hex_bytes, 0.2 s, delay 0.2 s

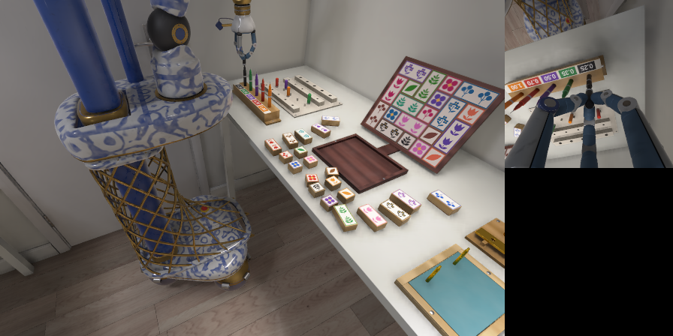R -39 344 1092, 0 100 0, 34 0 94, 6, tips 0 -10 144, 10 6 145, -9 6 145. Base. Camera 1312, -1 65 76, 100 2 0

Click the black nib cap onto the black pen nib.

80080587C800800800B2380080E7F27F37F37E68017F57E6800800800
